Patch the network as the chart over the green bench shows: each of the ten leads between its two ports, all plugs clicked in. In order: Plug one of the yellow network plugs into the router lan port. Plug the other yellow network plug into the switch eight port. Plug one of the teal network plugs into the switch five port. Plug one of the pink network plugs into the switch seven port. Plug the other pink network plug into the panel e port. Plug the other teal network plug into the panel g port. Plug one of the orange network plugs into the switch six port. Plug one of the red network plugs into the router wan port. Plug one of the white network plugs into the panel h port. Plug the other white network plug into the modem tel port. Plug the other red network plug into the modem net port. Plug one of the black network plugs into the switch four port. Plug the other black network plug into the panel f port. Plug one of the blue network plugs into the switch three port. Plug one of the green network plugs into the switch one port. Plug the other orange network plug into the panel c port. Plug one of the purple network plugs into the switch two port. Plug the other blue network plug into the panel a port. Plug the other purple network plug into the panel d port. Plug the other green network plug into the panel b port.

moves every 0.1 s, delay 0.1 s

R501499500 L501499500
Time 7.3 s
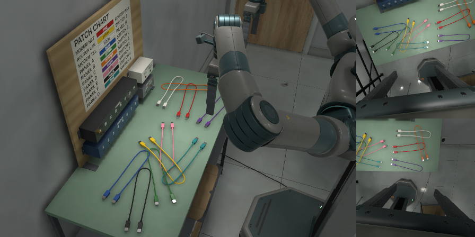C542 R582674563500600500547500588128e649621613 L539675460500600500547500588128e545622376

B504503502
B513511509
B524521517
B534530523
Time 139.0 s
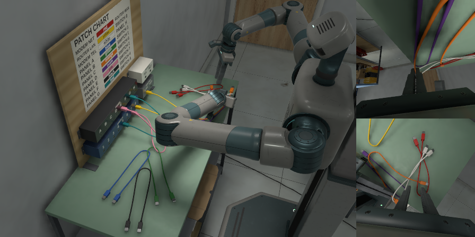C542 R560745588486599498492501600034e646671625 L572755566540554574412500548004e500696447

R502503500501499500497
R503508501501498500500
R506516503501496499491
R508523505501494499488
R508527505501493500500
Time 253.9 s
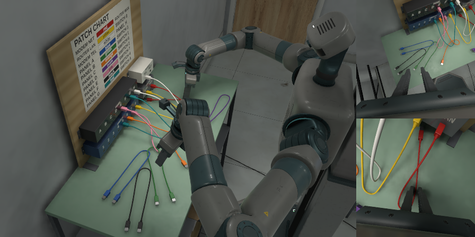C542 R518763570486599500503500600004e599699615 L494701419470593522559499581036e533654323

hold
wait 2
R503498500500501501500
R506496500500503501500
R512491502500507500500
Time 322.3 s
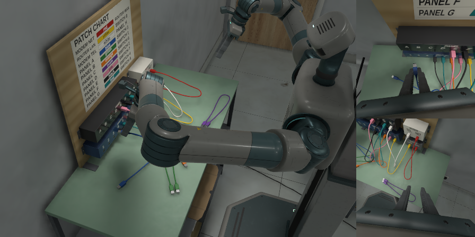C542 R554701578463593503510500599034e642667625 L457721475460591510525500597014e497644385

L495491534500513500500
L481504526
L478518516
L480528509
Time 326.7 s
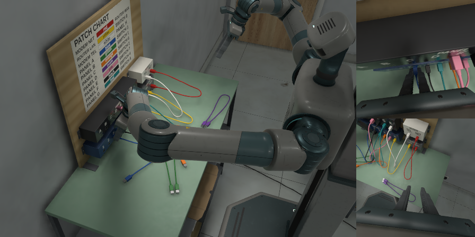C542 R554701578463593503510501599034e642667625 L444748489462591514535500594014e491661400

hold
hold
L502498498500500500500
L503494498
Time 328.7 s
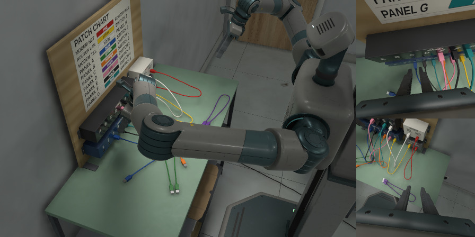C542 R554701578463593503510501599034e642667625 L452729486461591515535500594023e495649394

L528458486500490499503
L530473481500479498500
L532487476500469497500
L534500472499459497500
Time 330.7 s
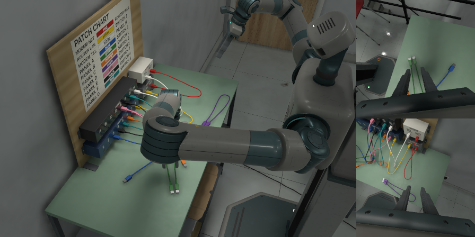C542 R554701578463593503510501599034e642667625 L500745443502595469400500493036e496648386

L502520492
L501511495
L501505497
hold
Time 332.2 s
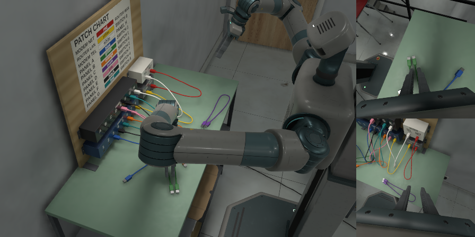C542 R554701579463593503510501599034e642667625 L500756444505593464401500486013e493656392

L501518494
L501512494500500500500e499506501
L501506496
hold
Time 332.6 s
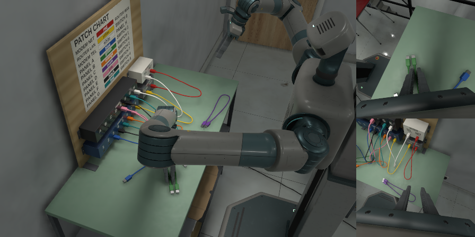C542 R554701578463593503510500599034e642667625 L499761442505593463401500485013e493658393

hold
hold
L501500499500500500487
hold
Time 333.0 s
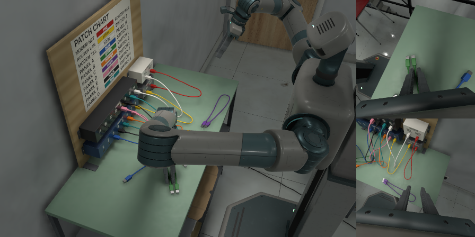C542 R554701578463593503510501599034e642667625 L499762442505593463401500485004e493658393

hold
hold
hold
hold
L497498499500501500500
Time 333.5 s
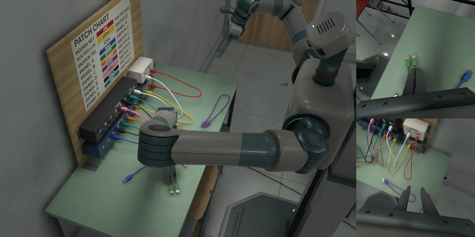C542 R554701578463593503510501599034e642667625 L500762442506593463401500485004e493658393

L493497498500502500500
L487497497500506500500
L483498496501509500500
L483499496501510501500
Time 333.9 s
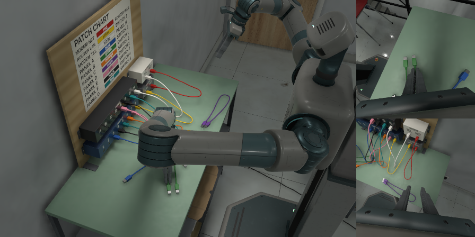C542 R554701578463593503510501599034e642667625 L496761442504593463401500490004e493658392

L485500496500508501526
L491501497500506501500
L495500498500503500500
hold
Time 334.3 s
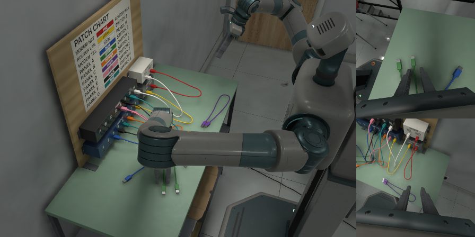C542 R554701578463593503510501599034e642667625 L492762441501593463400500498030e493658392

hold
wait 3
L503499497
L504499495500501500500
L505499491499501500500
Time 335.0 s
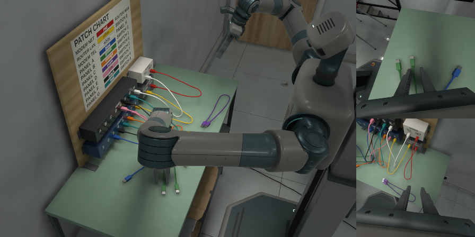C542 R554701578463593503510501599034e642667625 L492762441501593463400500498030e493658391

L505499488498501500500
L504499484497501500500
L503499483496500500500
L502499485
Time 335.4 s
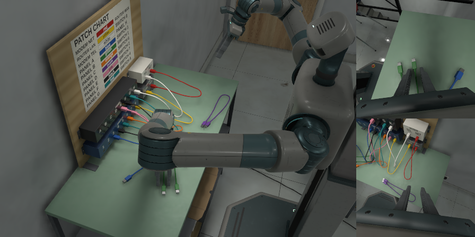C542 R554701578463593503510501599034e642667625 L493762437500592461400500499030e493658389

L501500489497500500500
L501500493
hold
hold
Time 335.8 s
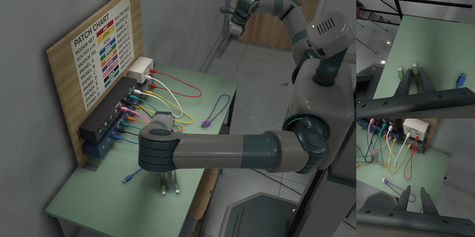C542 R554701578463593503510501599034e642667625 L494762434500591458400500499030e493658388

L501500498500500500470
hold
hold
L500499499
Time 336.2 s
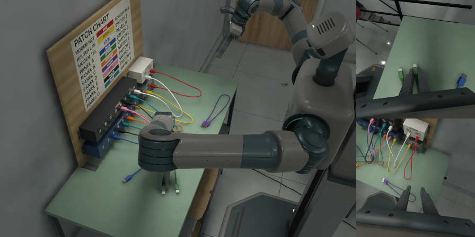C542 R554701578463593503510501599034e642667625 L494762434500591458400500499014e493658388

hold
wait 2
L501495501
L501489504
L499480508500503500500e501487507
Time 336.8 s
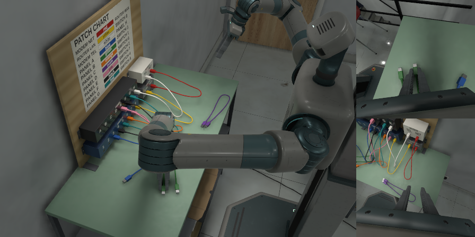C542 R554701578463593503510501599034e642667625 L494761434500591458400500499014e493657389

L497473512500508500500e502481510
L491470514500519500500e503478511
L486471516500530500500
L480476516500540500500
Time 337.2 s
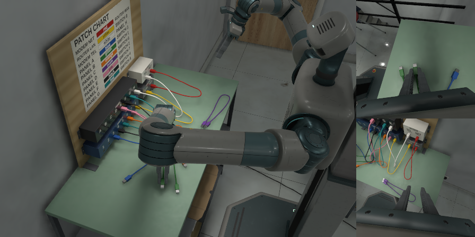C542 R554701578463593503510501599034e642667625 L492753438495591458401500511014e494651391

L475480516500545500500
L472485517500548501500e504487498
L470488518500549501500
L470490519500550501500
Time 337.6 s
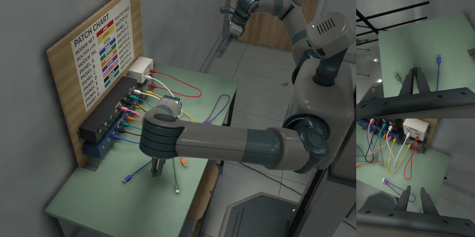C542 R554701578463593503510501599034e642667625 L484747444476591466418500557014e496646391

L469490519500550500500
L469491519500550500500e506496476
L469491519500550500500e507497472
L469491518500550501500e508498469
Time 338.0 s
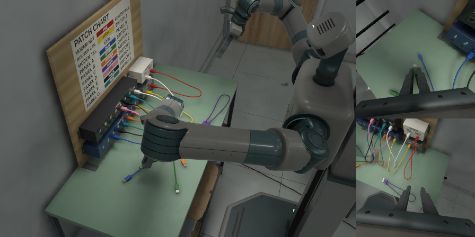C542 R554701578463593503510501599034e642667625 L474744450461591483461500592014e497645384

L469490519501550501500e508502469
L467491520501546501500e507503473
L465492520501541501500e504505483
L462496520501530501500e500505496
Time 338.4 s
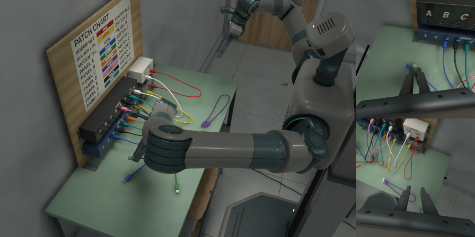C542 R554701578463593503510501599034e642667625 L464742457459591506514500599014e499645376

L460500520500519501500e495508508
L461506518e491511517
L463511515e490513520
L468514511
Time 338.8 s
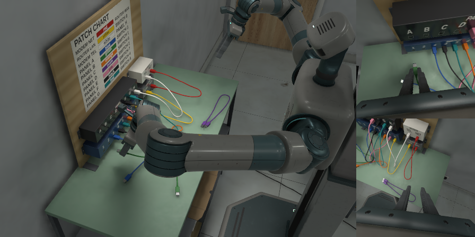C542 R554701578463593503510500599034e642667625 L451743464461591515534500594014e498648379

L475515508
L483511505
L490507503
L495503502
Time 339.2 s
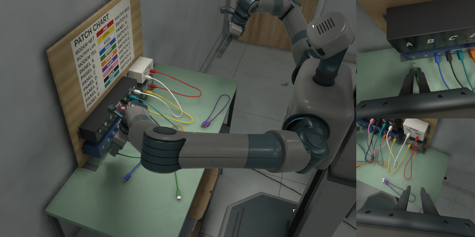C542 R554701578463593503510500599034e642667625 L443747467460591515535500594014e496651383

L498502501
hold
L500500499
hold
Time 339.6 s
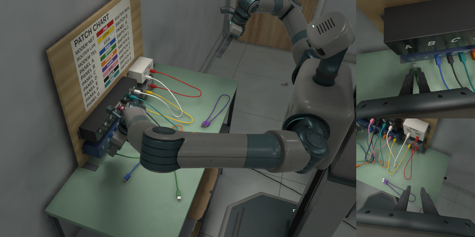C542 R554701578463593503510501599034e642667625 L442748467460590515535500594014e495652384

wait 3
L498499499
L496498499
L494498500
L493499501
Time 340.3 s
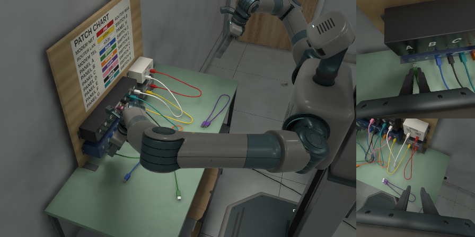C542 R554701578463593503510501599034e642667625 L441748467460591515535500594014e495652384

L493499502
L494499502
L496499501
hold
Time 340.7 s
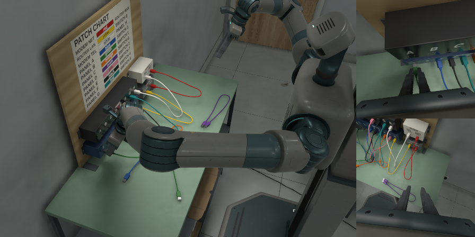C542 R554701578463593503510501599034e642667625 L439748468460591515535500594014e495653386

hold
hold
L497498500
L495498501
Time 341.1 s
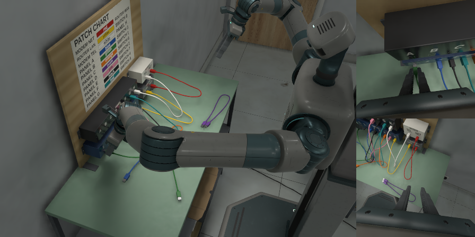C542 R554701578463593503510501599034e642667625 L439748468461591515535500594014e495653386

L492498502
L490499502
L490499502
L490499502
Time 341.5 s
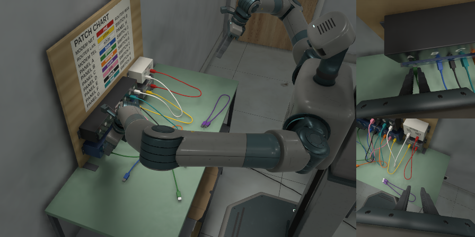C542 R554701578463593503510500599034e642667625 L437748469462591514535500594014e494653387

L490499502501500502500
hold
hold
hold
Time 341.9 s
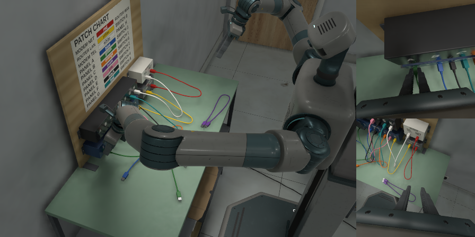C542 R554701578463593503510500599034e642667625 L437748469462591514535500594014e494654388

hold
L497499500
L500499499
hold
L501499499501500501510
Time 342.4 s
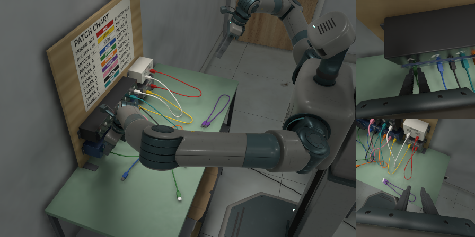C542 R554701578463593503510501599034e642667625 L437748469461591515535500594014e494653387

L501499499501500501509
hold
hold
L502498498
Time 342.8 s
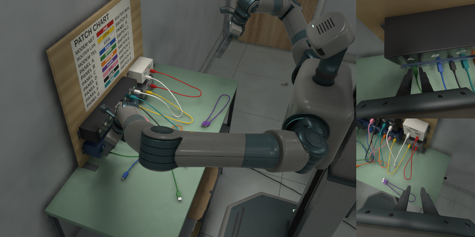C542 R554701578463593503510501599034e642667625 L436748469460590515535499594023e494653386

L503493498
L506489497
L507484497
L508483497e503489498
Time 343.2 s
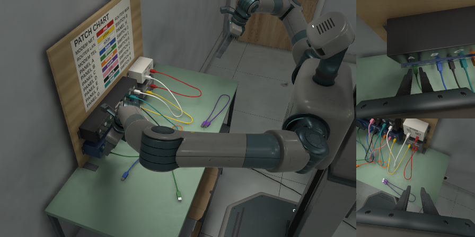C542 R554701578463593503510501599034e642667625 L438746468460590515535499594023e495652385

hold
L504493498
hold
hold
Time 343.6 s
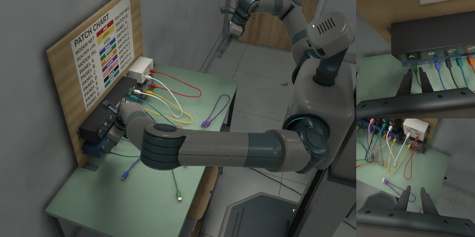C542 R554701578463593503510501599034e642667625 L439743468460590515535499594023e496649384

hold
L503495498500499500500
L507490499500496500500
L514481499500488500500
L522474501500479500503
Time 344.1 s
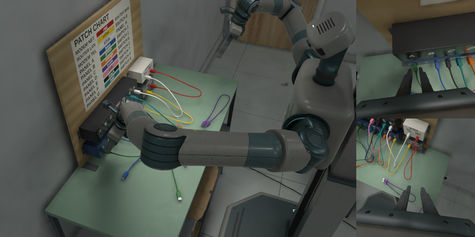C542 R554701578463593503510501599034e642667625 L440741468460590514533499595023e496648384

L530468503500468500500
L535466505500460500504e504469538
L538465506500455500500e505468546
L540466506499452499506e507468551
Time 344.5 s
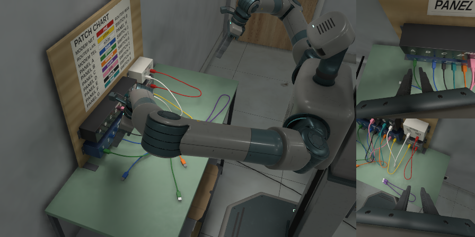C542 R554701578463593503510500599034e642667625 L449731469457590500498499600027e498638393

L541469506499451499500
L543474506499450499500
L546484507500450500500
L548492507500451500503
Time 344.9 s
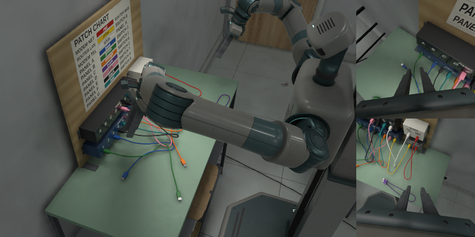C542 R554701579463593503510501599034e642667625 L462722471464591478446499584029e501630409

L550501507500451500500e504497544
L551506508500451500500e503501540
L551510508500451500500e502505536
L551512508500451499503e501508529
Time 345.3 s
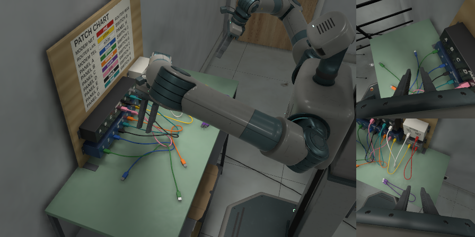C542 R554701578463593503510500599034e642667625 L478722474481591463410499544032e502629421

L551513507500451499500
L550514507500451499500
L550515507500455500500
L549518505500460500500
